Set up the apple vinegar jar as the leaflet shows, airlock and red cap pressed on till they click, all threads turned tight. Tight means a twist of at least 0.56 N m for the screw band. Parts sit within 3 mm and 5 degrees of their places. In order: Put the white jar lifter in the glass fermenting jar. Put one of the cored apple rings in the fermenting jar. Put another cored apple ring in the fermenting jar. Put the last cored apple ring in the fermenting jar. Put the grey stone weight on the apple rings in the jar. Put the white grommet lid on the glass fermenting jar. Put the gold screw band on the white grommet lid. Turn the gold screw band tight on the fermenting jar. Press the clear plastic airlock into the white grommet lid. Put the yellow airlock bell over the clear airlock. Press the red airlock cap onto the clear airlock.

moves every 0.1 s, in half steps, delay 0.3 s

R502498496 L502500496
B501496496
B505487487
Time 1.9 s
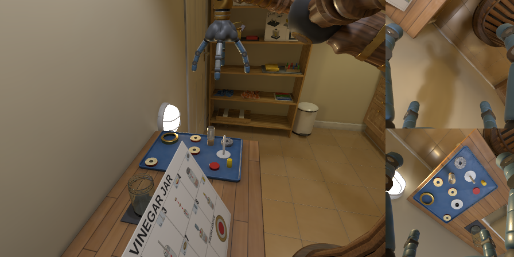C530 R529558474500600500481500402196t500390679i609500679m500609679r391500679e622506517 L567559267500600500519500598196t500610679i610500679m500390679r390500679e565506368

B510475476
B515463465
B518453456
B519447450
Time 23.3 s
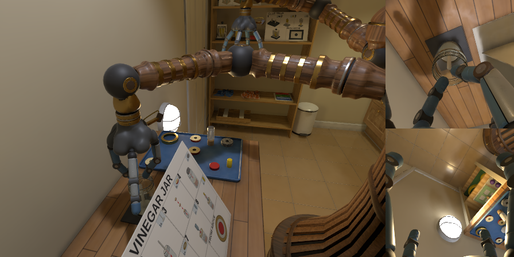C530 R568558566500600500451500413196t500390679i609500679m500609679r391500679e671507577 L460610371500600500598500519013t500516679i645500658m500484679r357500660e542542435

L502492581t500517500m500482500
L504500597500498500500t500514500m500484500
L506506598500496500500e536502541
L512510596
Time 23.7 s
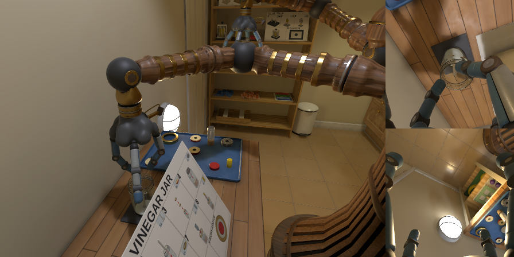C530 R568558565500600500451500413196t500390679i609500679m500609679r391500679e671506578 L460607380500600500598500520037t500529679i646500658m500472679r355500658e545540438

L518512594503498501500
L525516592503496501500
L532518589e546510542
L542520585500498500500e552510544
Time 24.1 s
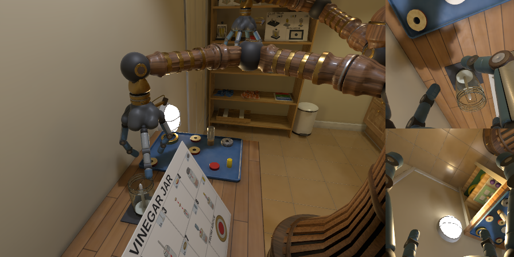C530 R568558566500600500451500413196t500390679i609500679m500609679r391500679e671506578 L462609402500600500598500522061t500540679i646500657m500460679r354500657e554541449

L549520583500498500500e557514544
L557524575500496500500e561516543
L563526571e568516543
L567524566502498499500e572516541
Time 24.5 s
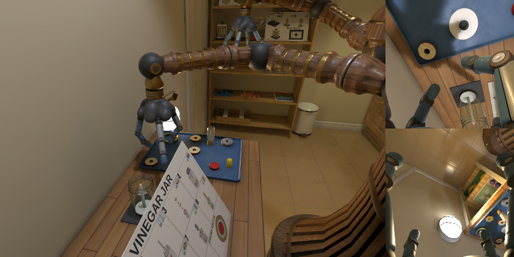C530 R568558566500600500451500413196t500390679i609500679m500609679r391500679e671506578 L470613422500600500597500524062t500540679i646500657m500459679r354500657e566543459

L572526562502496499500e568518536
L573532557e574520534
L573536554499498498500e571522529
L564536543e558522521
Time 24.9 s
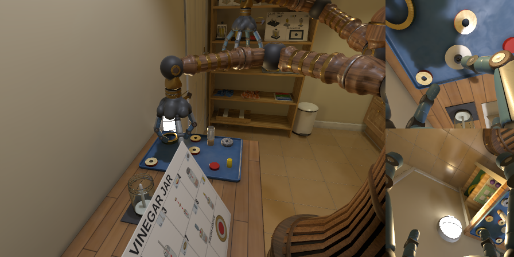C530 R569558566500600500451500413196t500390679i609500679m500609679r391500679e671506578 L484619438499600500596501527062t500540679i646500657m500459679r354500657e582546469

L544534528e541518513
L525526515502500499500e515514504
L509512503
hold
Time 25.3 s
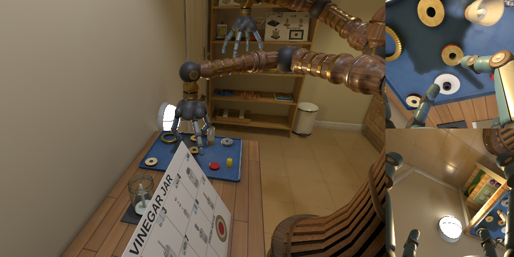C530 R569558566500600500451500413196t500390679i609500679m500609679r391500679e671506578 L499627449500600499596501528062t500540679i646500657m500459679r354500657e598550476

hold
hold
L501518497
L499538496
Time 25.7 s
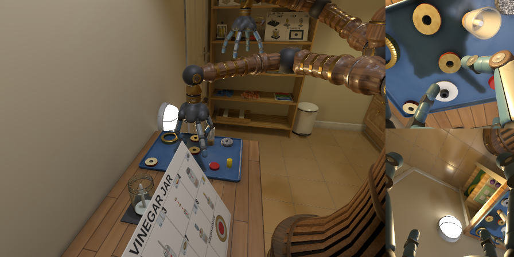C530 R568558566500600500451500413196t500390679i609500679m500609679r391500679e671506578 L501629450500600500596500528062t500540679i646500657m500459679r354500657e602552477

L501546494
L499542496
L501538497e495520496
L502530496e496512498
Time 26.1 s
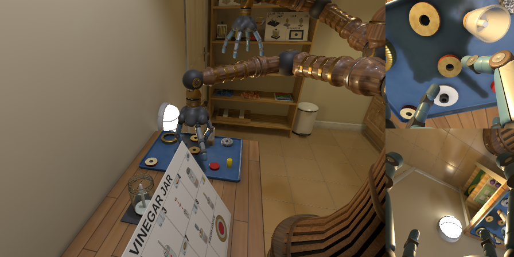C530 R569558566500600500451500413196t500390679i609500679m500609679r391500679e671506578 L501635450500600500596500528062t500540679i646500657m500459679r354500657e601554476

L501516497
L501504497
hold
Lt500498500m500502500
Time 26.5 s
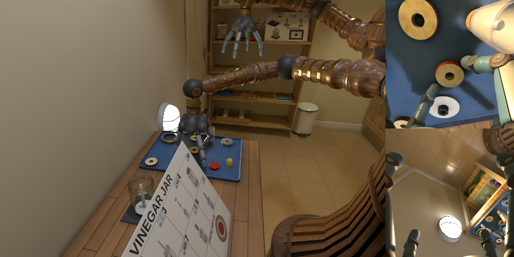C530 R569558566500600500451500413196t500390679i609500679m500609679r391500679e671506578 L501643450500600500596500528062t500540679i646500657m500459678r354500657e601558476

Lt500496500m500504500
hold
Lt500495500m500504500
Lt500495500m500505500
Lt500495500
Lt500494500m500505500
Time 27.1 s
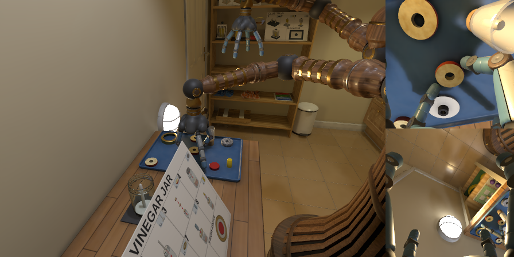C530 R569558566500600500451500413196t500390679i609500679m500609679r391500679e671506578 L501642450500600500596500528058t500539679i646500657m500461679r354500657e601559476

Lt500494499m500505500
Lt500493499m500505500
Lt500493497i499500501m500507497r501500501
L501504497t500484492i494500505m500521489r505500504
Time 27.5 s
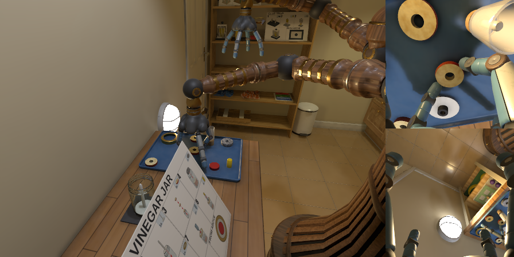C530 R569558566500600500451500413196t500390679i609500679m500609679r391500679e671506578 L501642450501600500596499528051t500536680i646500657m500465679r354500657e600558476

Lt500475486i493500506m500534480r508500506
Lt500473485i492500506m500537477r508500506
Li492500506m500536479r508500506
Lt500475487i492500506r508500506
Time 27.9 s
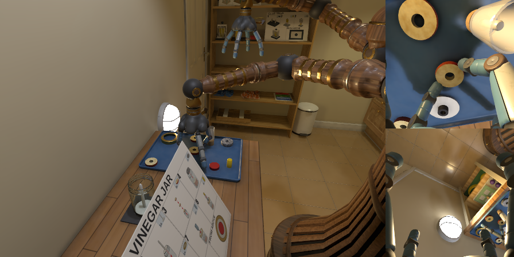C530 R569558566500600500451500413196t500390679i609500679m500609679r391500679e671506578 L501642450500600500596500528046t500533679i645500659m500467679r355500658e600558476

Li492500505r508500505
Li492500505m499535479r508500505
L499496496i492500505r508500505
L497472495i492500505r507500504
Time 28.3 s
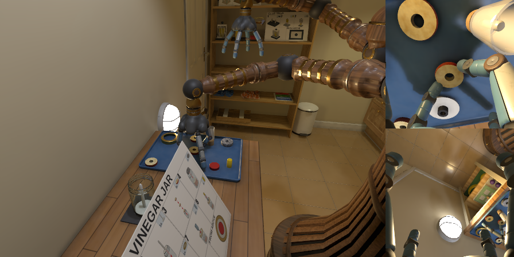C530 R569558566500600500451500413196t500390679i609500679m500609679r391500679e671506578 L501643450500600500596500528043t500531678i635500666m501469677r365500666e601559476

L489446491t500476487i491500505r507500504
L470428474i492500504r507500504
L449426457e442462482
L434432446i495500502m498535479r506500503e419462471
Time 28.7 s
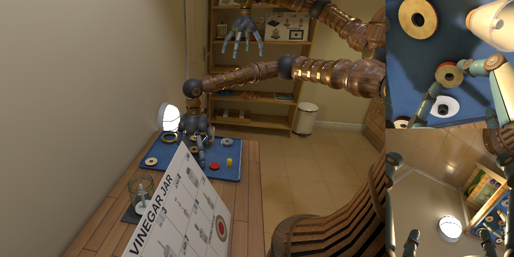C530 R568558566500600500451500413196t500390679i609500679m500609679r391500679e671506578 L500641450500600500596500528043t500531678i625500672m501468677r375500672e600558476

L426442439e417472465
L428450433e413476458
L430454429e415480454
L435456423e418484452
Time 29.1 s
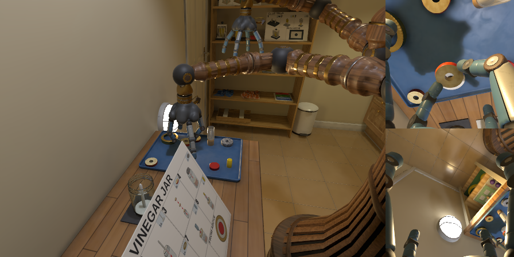C530 R569558566500600500451500413196t500390679i609500679m500609679r391500679e671506577 L490625442500600500596500528043t500531678i618500676m501468677r381500676e590550473

L439458418501502502500e423482448
Re490502500 L446460411e429482447
L454464405e434486446
L465466400e438484445
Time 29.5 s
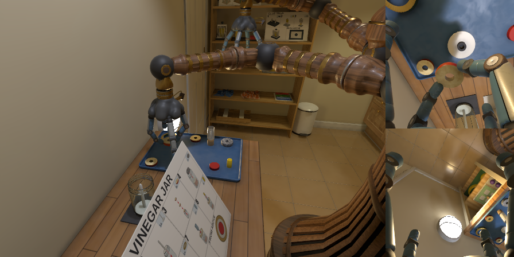C530 R568558566500600500451500413196t500390679i609500679m500609679r391500679e671506578 L474615427501600500596499528043t500531678i616500677m499468677r384500677e572544463

L473466397e444486446
L482468393e449486447
L490470393498500501500e452484448
L496474391
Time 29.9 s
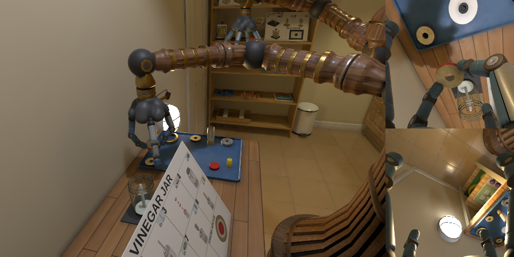C530 R568558566500600500451500413196t500390679i609500679m500609679r391500679e671506578 L463607408501600501596499527043t500531678i615500677m499468677r384500677e557540452

L499476396
L500482412m501535479
L502486436
L503492466
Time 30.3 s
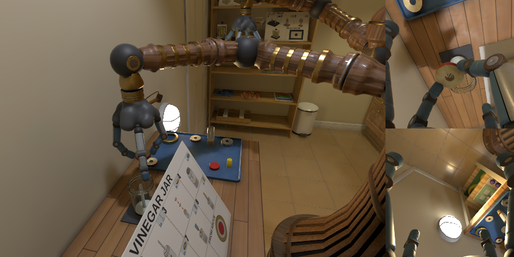C530 R569558566500600500451500413196t500390679i609500679m500609679r391500679e671506578 L460601385500600500596500527043t500531678i615500677m499468677r384500677e547536441

L502496489e494496492
L502498499
hold
Lm498536479
